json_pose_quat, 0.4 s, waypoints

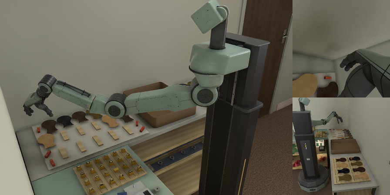R 676 -615 187, -24 -31 -92, 73 -68 4, 99, tips 19 -4 149, 30 115 150, 8 115 150, -13 49 80. Base. Camera 820 706 879, -47 -75 -45, -84 54 -2
{"arm": {"position": [0.676, -0.615, 0.187], "rotation": [0.097, 0.899, 0.389, -0.174], "gripper": 0.099, "thumb": [0.019, -0.004, 0.149], "index": [0.030, 0.115, 0.150], "middle": [0.008, 0.115, 0.150], "ring": [-0.013, 0.049, 0.080]}, "base": [0.000, 0.000, 0.000]}

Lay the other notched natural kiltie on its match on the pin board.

{"arm": {"position": [0.680, -0.616, 0.067], "gripper": 0.100, "ring": [-0.013, 0.049, 0.079]}}
